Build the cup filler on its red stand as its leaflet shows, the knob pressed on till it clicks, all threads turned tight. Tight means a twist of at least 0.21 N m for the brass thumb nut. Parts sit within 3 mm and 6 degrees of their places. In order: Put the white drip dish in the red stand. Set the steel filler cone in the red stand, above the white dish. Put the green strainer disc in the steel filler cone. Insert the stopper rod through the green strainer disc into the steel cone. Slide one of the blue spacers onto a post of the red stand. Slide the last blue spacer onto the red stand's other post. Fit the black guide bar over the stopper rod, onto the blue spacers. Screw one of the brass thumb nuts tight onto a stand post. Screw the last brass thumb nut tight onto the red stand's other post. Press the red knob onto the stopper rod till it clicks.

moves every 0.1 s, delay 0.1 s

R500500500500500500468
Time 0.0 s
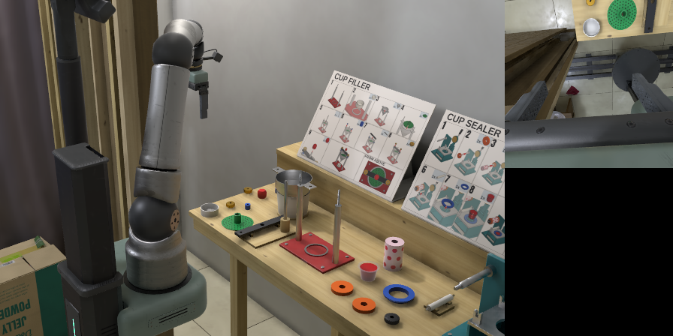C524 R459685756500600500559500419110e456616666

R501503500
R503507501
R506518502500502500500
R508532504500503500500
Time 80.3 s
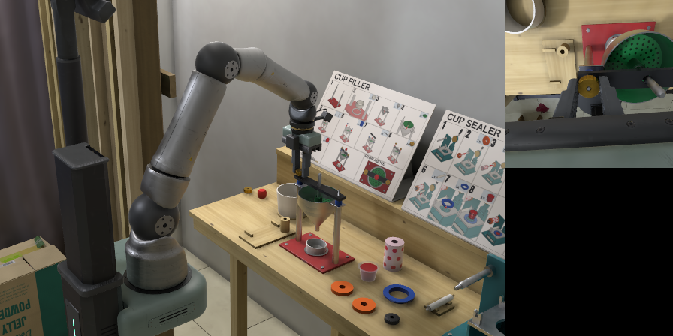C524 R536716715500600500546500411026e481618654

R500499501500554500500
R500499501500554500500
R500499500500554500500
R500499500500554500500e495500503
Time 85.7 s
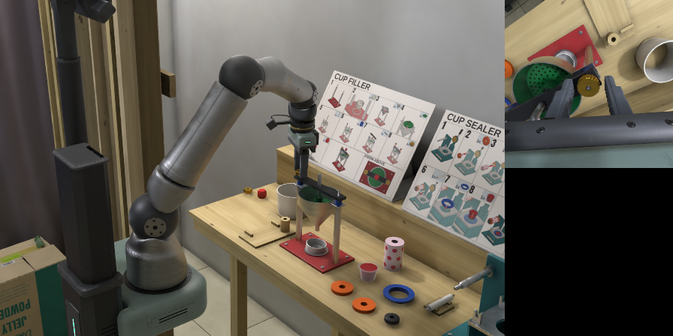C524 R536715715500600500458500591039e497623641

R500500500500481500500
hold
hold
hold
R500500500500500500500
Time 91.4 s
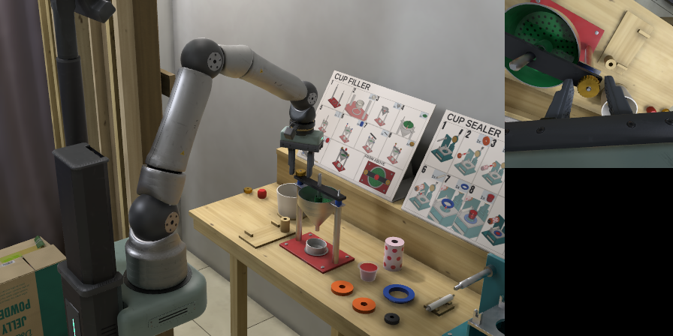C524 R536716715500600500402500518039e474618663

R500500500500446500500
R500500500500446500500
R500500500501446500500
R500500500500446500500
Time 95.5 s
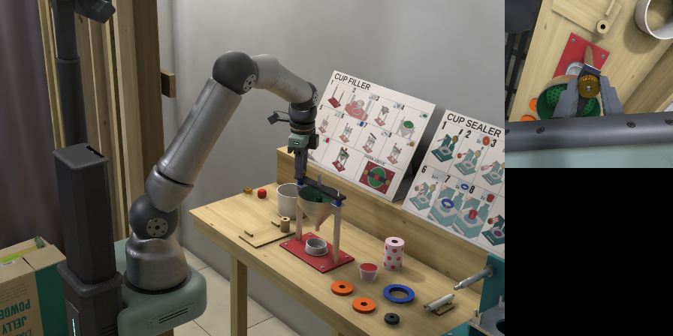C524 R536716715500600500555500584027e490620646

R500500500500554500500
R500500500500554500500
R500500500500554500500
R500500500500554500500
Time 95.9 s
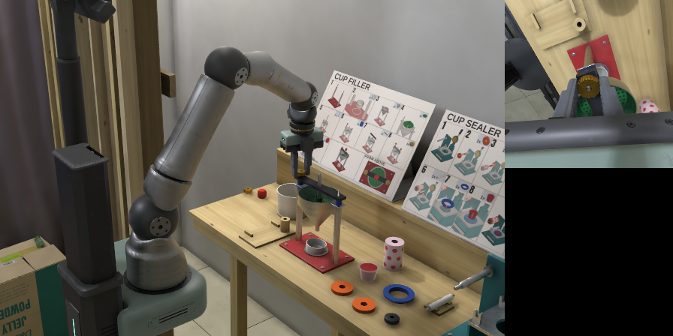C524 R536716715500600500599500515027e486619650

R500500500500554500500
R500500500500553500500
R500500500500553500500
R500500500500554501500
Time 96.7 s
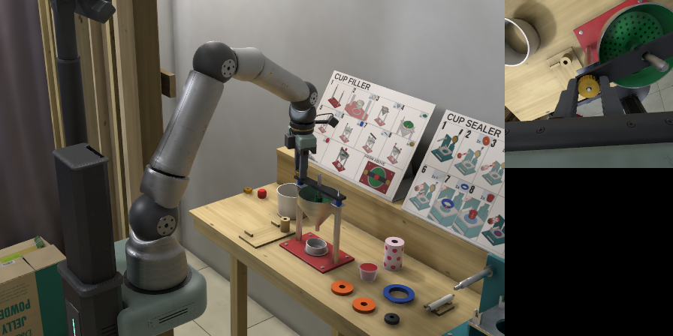C524 R536716715500600500505500400027e479618657

R500500500500554500500
R500500500500554500500
R500500500500554500500
R500500500500554500500
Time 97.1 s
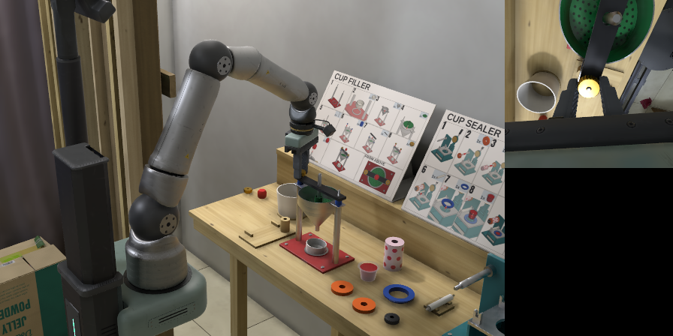C524 R536716715500600500429500429027e477618659

R500500500500554500500
R500500500500554500500
R500500500500554500500
R500500500500554500500
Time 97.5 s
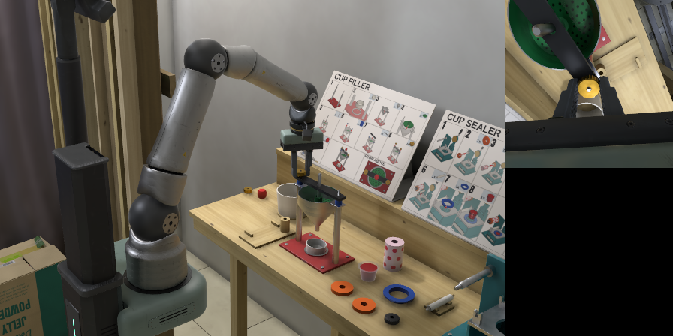C524 R536716715500600500400500505027e474618663

R500500500500542500500
R500500500500519500500
hold
hold
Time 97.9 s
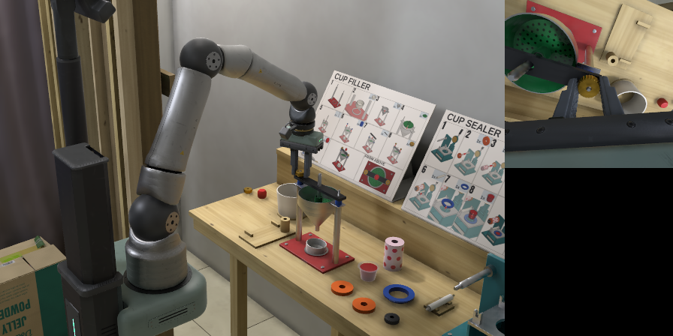C524 R536716715500600500414500551027e472618664

R500500500500500500512
hold
hold
hold
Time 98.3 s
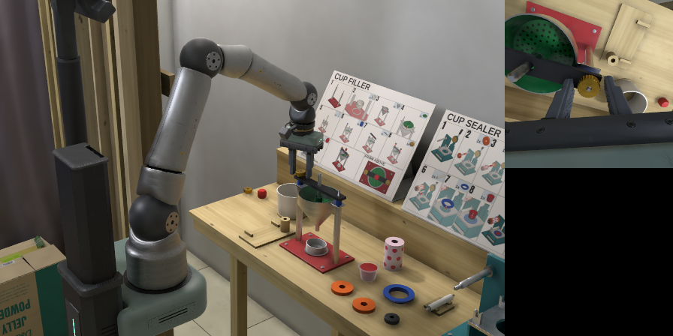C524 R536716715500600500414500551039e472618664

R500500500500496500500
R500500500500479500500
R500500500500460500500
R500500500500451500500
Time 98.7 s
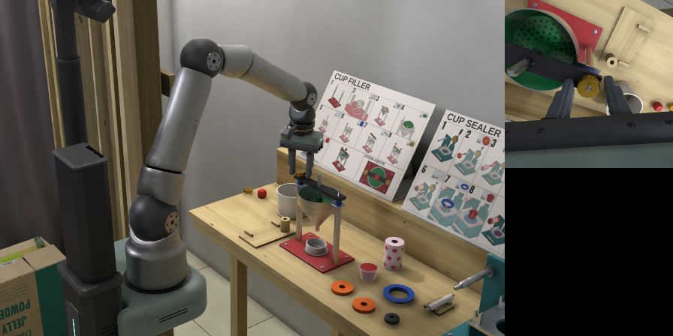C524 R536716715500600500405500530039e473618663

R500499500500450500500
R500499500500450500500
R500500500500450500500
R500500500500450500500
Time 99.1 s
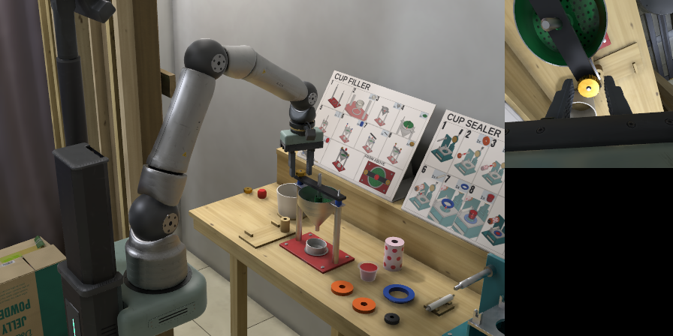C524 R536716715500600500411500454039e476618660

R500500500500450500500
R500500500500450500500
R500500500500450500500
R500500500500450500500
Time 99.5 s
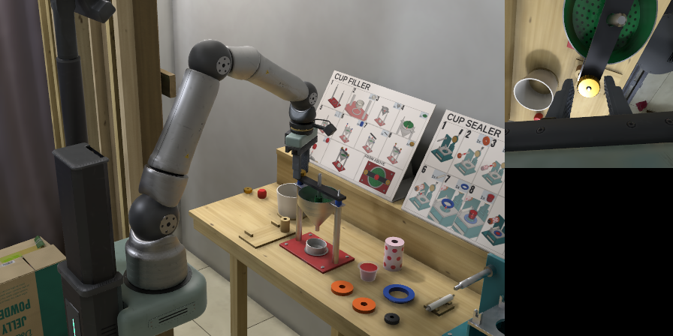C524 R536716715500600500469500405039e479618657

R500501500500450500500
R500501500500450500500e509501492
R500500500500450500500
R500499500500450500500
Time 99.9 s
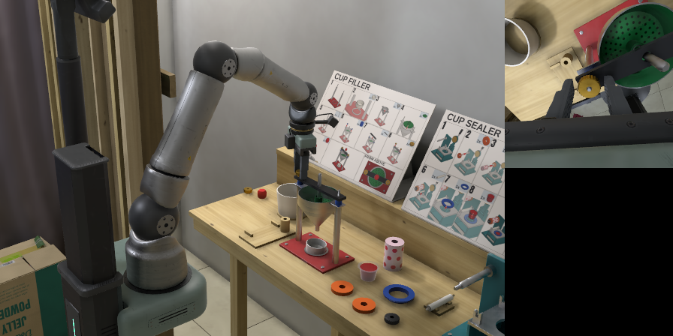C524 R536716715500600500544500410039e482618654

R500500500500450500500
R500500500500450500500
R500500500500450500500
R500500500500450500500
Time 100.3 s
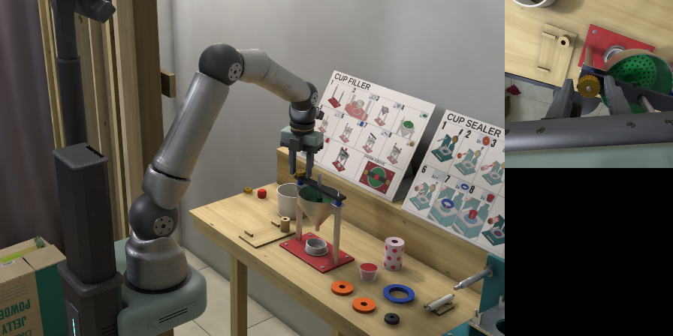C524 R536716715500600500594500467039e485619651

R500500499500450500500
R500500500500450500500
R500500500500450499500
R500500500500451499500
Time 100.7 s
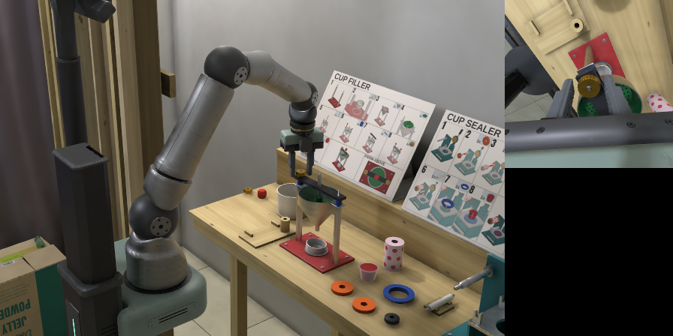C524 R536716715500600500590500543039e488620648

R500500500500450500500
R500501500500450500500e513505490
R500501500500450500500
R500500500500450500500
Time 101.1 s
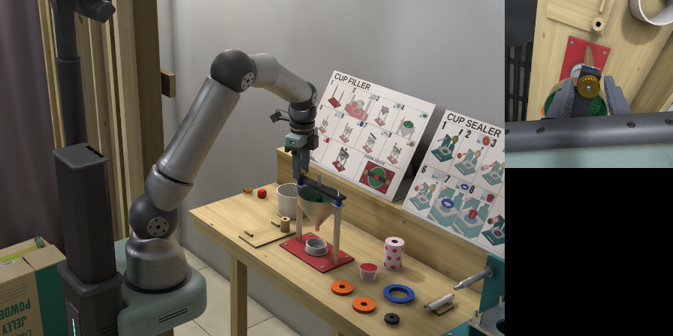C524 R536716715500600500535500594039e493621644

R500500500500454500500
R500500500500472500500
R500500500500491500500
hold
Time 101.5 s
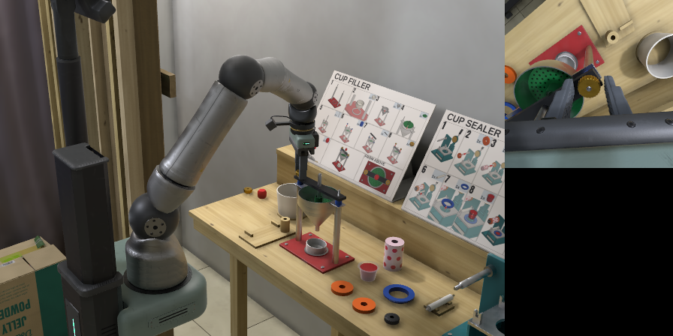C524 R536716715500600500481500598039e496623642

hold
R500500500500500500461
hold
hold
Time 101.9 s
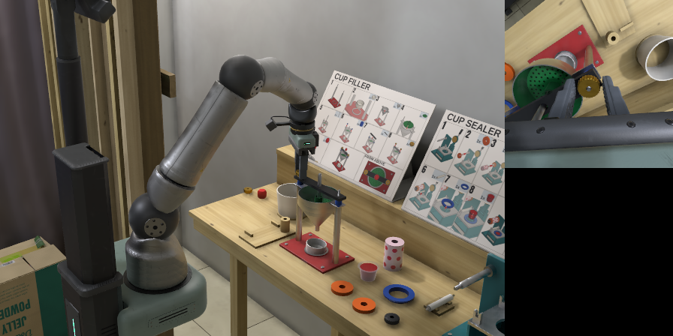C524 R536716715500600500481500598027e496623642

hold
R500500500500504500500
R500500500500523500500
R500500500500543500500
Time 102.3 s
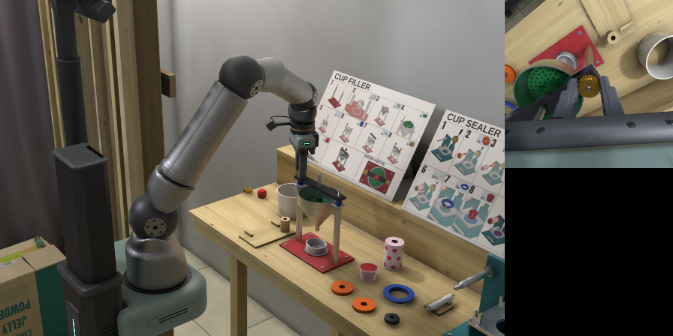C524 R536716715500600500496500600027e495622643

R500500500500552500500
R500500500500553500500
R500500500500553500500
R500500500500553500500
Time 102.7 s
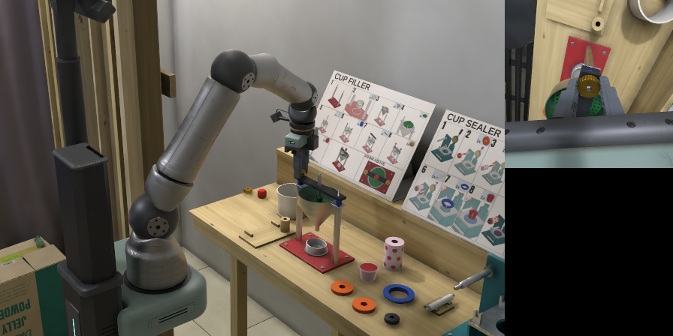C524 R536716715500600500570500571027e490620647

R500500500500553500500
R500500500500553500500
R500500500500553500500
R500500500500553500500
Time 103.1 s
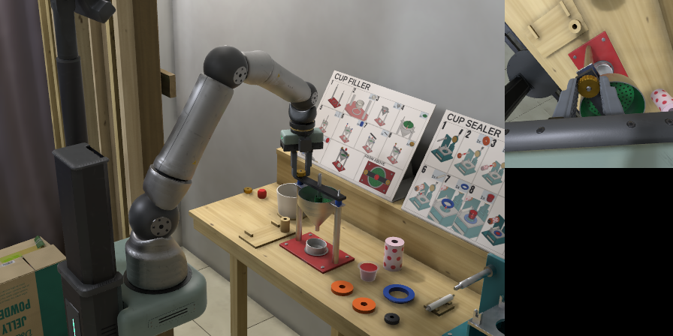C524 R536716715500600500600500497027e486619650

R500500500500553500500
R500500500500554500500
R500500500500554500500
R500500500500553500500
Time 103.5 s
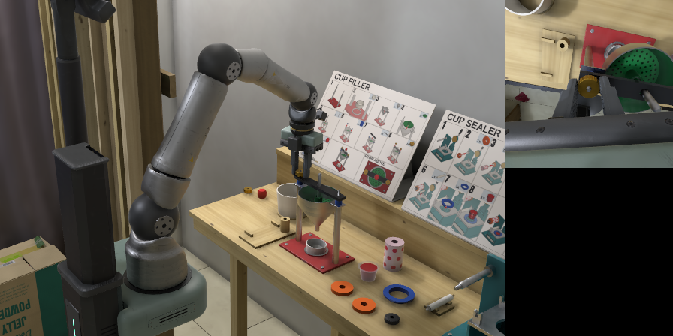C524 R536716715500600500565500424027e482618654

R500500500500553500500
R500500500500553500500
R500500500500553500500
R500500500500553500500
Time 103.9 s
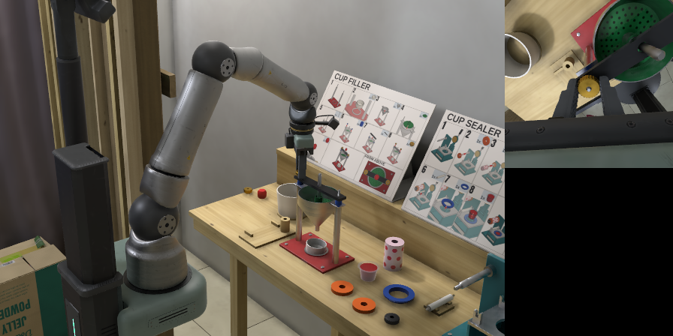C524 R536717715500600500489500401027e479618657

R500500500500553500500
R500500500500553500500
R500500500500553500500e496500504
R500500500500550500500
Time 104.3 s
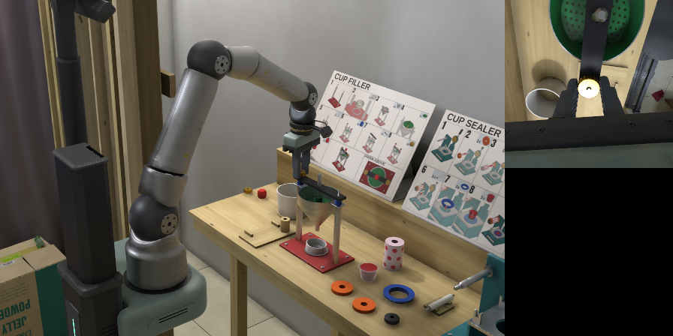C524 R536717715500600500420500440027e476618660

R500500500500531500500
R500500500500510500500
R500500500
hold
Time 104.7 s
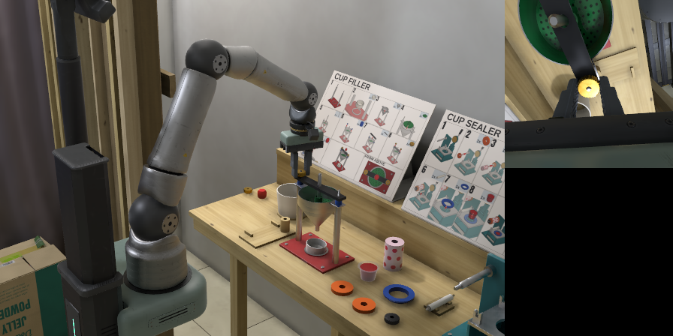C524 R536717715500600500407500464026e476618661

R500500500500504500500
R500500500500523500500
R500500500500544500500
R500500500500553500500
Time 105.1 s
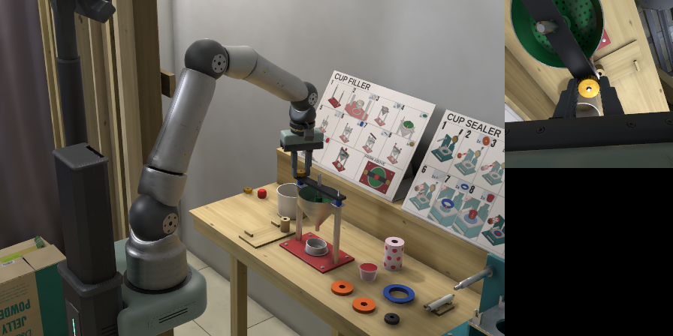C524 R536717715500600500400500497027e474618662

R500500500500551500500
R500500500500531500500
R500500500500511500500
hold
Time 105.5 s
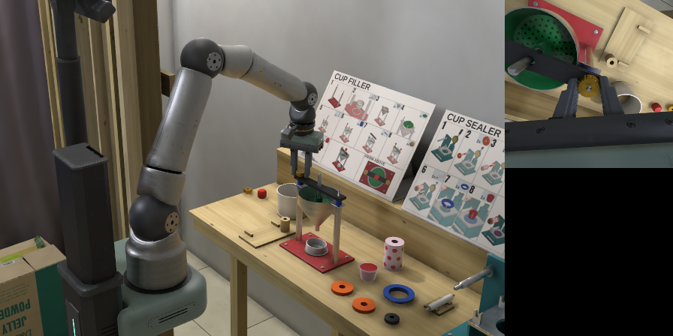C524 R536717715500600500410500544027e473619664

hold
R500500500500501500513
hold
hold
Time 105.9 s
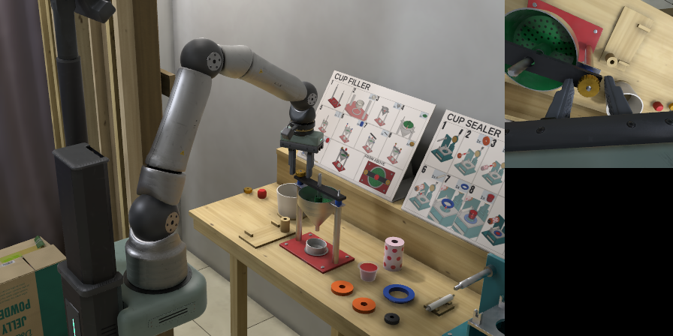C524 R536716715500600500411500545039e473619664

hold
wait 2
R500492499
R500483500500499500500
R498476503500497500500
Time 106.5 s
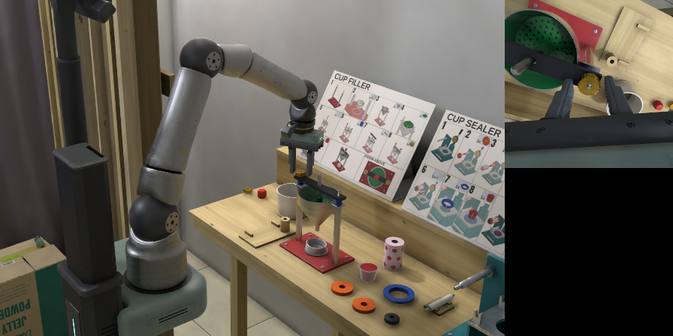C524 R536713715500600500411500545039e472618663

R496475508500495500500
R492484517500491500500
R487497527500488500508
R483510537500484500500
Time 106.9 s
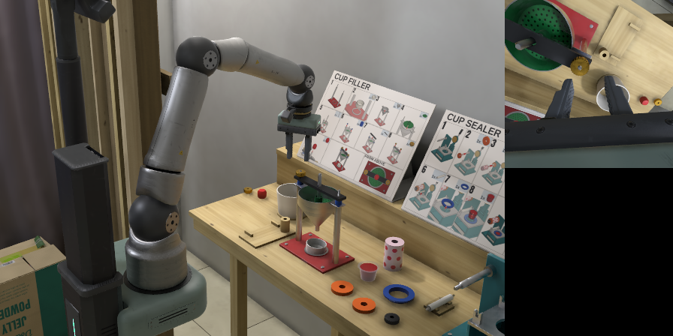C524 R533706722500600500406500533041e470618664

R481518541500479500500
R481523542500476500500
R481525542500474500500
R481526541500473500500
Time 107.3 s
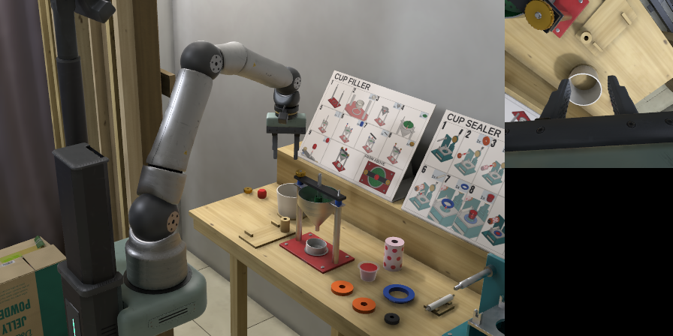C524 R525715741500600500400500497047e473624675

R481526541500472500500
R482526540500470500500
R482526540501470500500
R481526540501471500500
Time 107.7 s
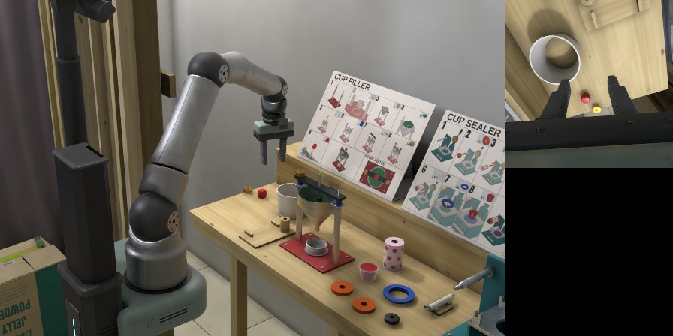C524 R517727759500600500412500453047e475634686

R481527541500471500500
R481527541500472500500
R481526540501473500500
R482526540501475500500
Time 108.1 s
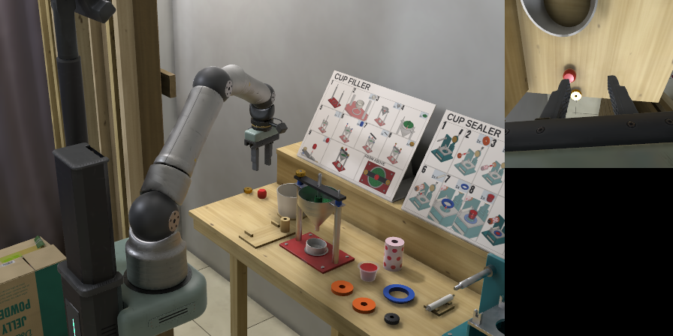C524 R508739778500600500440500420047e477649699

R482528540500477500500
R483530537500480500500
R485530532501483500500
R491525521501489500500
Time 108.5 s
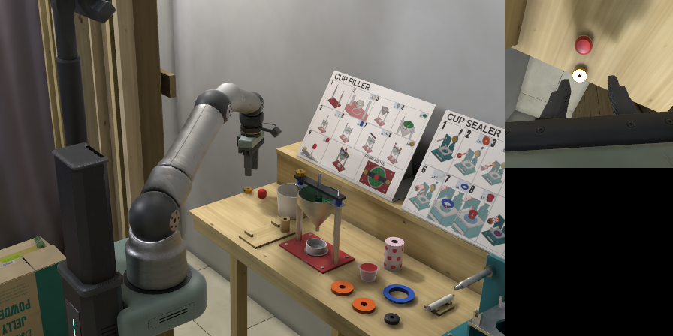C524 R501752794500600500468499405047e476670711

R495518510501494500500
R498509504
R500503501
R500500500500500500500
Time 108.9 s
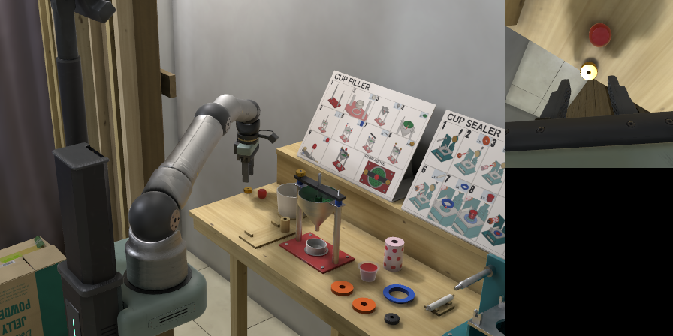C524 R500757797500600500474500404047e475675713

hold
hold
R500509500
R501519500
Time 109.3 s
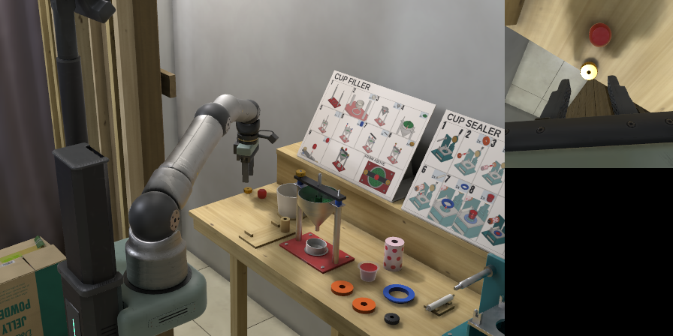C524 R500759797500600500474500403047e475676713

R500524500
R500522500
R500517500
R500512500
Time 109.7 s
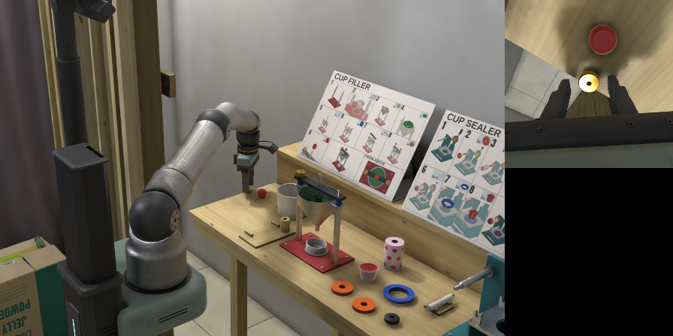C524 R500768797500600500474500403047e476681714

hold
R500501500
hold
hold
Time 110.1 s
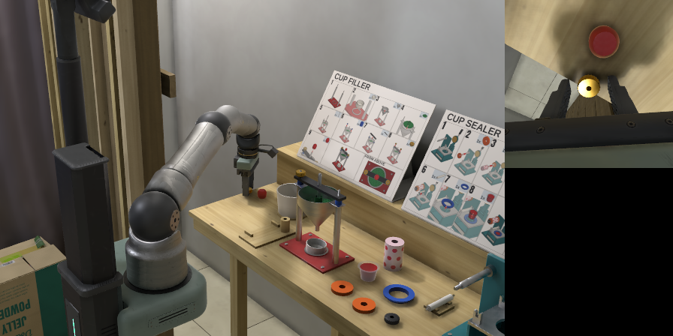C524 R500770797500600500474500403047e476682714

R500500500500500500460
R500500500500500500460
R500500500500500500472
hold
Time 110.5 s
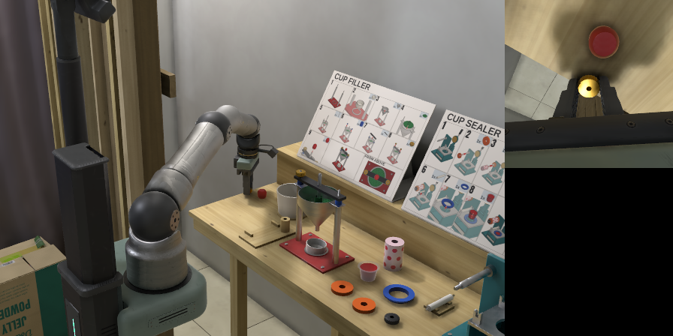C524 R500770797500600500474500404026e476682714

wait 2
R500492500
R501482499500499500500
R504469493500497500500e505475491
R507460486500494500500e508463486
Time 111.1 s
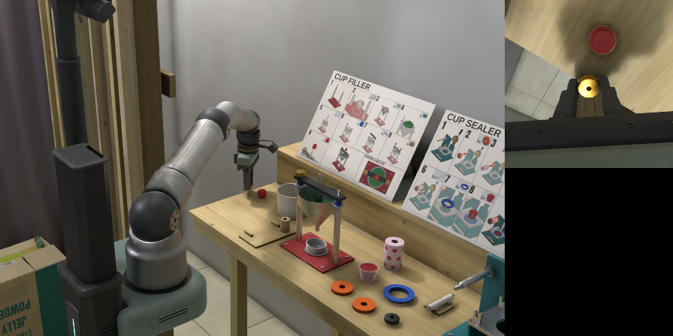C524 R500762796500600500476500403026e477676713

R512456478500492500500e509456481
R515459472499491500500
R517463469499490500500
R518465467500489500500
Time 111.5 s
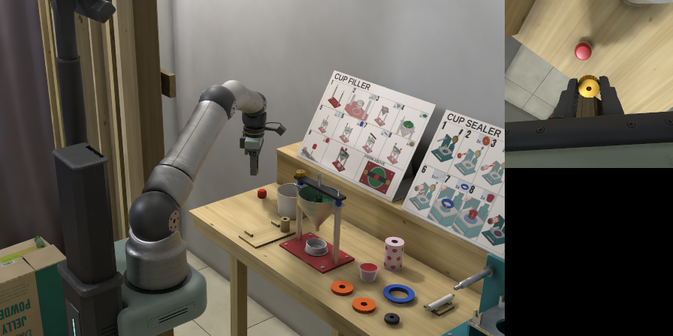C524 R507744784500600500490500401026e480656702

R519467465500489500500
R520469463499488500500
R520470463499487501500
R521472462499487501500
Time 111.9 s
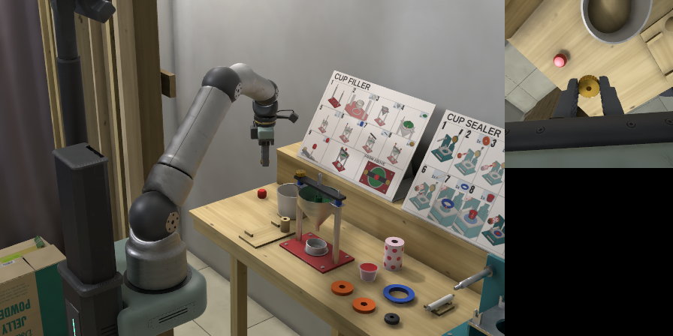C524 R515729768500600500509500400026e484640688

R522473460499486500500
R521474460500486500500
R522476460500486500500
R523477460499486500500
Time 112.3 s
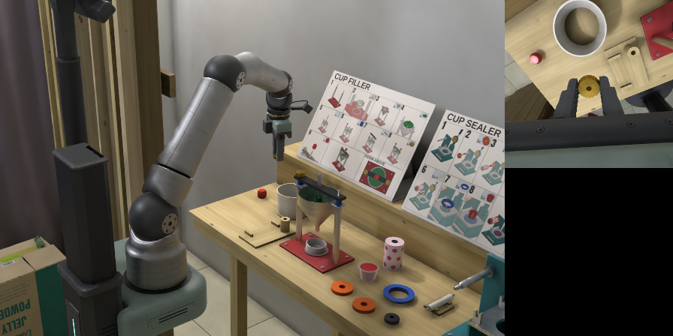C524 R525718750500600500530500405026e485629673

R522478459499486500500
R523479458500485500500
R523481458500486500500
R523482458499487500500e502489471
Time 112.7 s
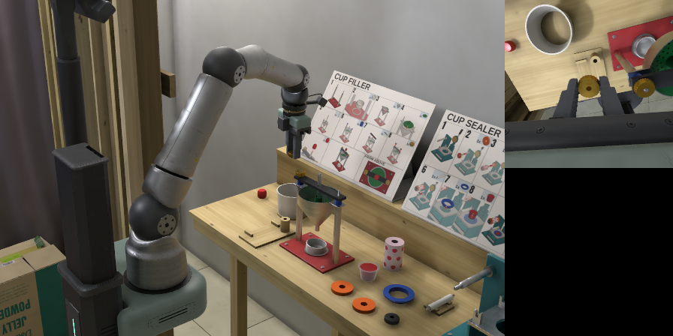C524 R535709731500600500551500414026e485622660

R523483457499487500500e501490472
R524484456500487500500
R524487456500487500500
R525489456500488500500
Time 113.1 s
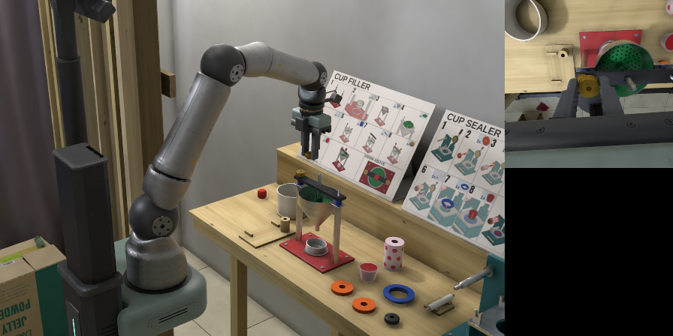C524 R545702711500600500567500426026e485618648

R525491455499489501500
R524494455499490500500
R523500458500492500500
R521505462500493500500
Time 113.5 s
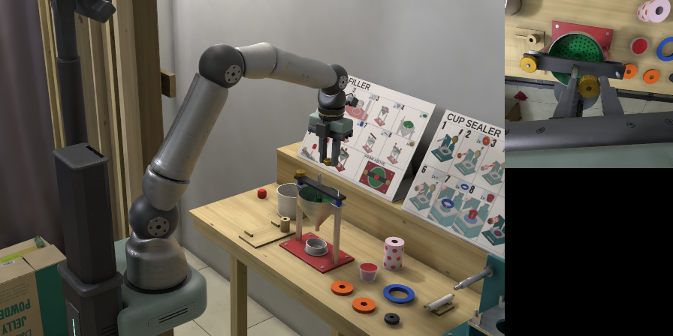C524 R556699691500600500578500437026e485616640

R515510474500495500500
R507512487
R502507496
hold
